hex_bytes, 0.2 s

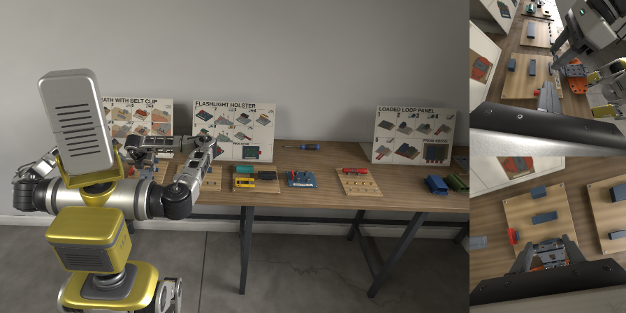R -371 852 1021, 2 92 39, 100 0 -3, 57. L -480 829 1056, 81 56 -17, -21 0 -98, 0. Base. Camera 916, 2 60 80, 100 -4 0

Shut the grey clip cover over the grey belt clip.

79A80487C8157BD8087EB800800800800800800FFF800800800
